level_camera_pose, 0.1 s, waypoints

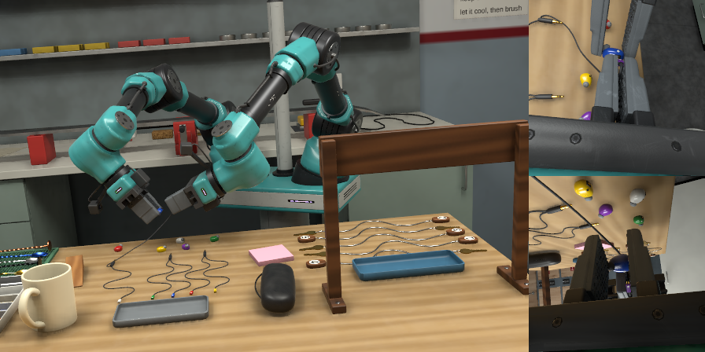R -279 383 1309, 61 79 -4, 6 0 100, 21. L -227 366 1310, -90 43 5, 6 0 100, 4. Camera 466, -2 23 97, 100 7 0
R430596577561579496506500600021 L443591577410543505506500600004

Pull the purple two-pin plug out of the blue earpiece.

R430596577561579496506500600000 L443591577410544505506500600000
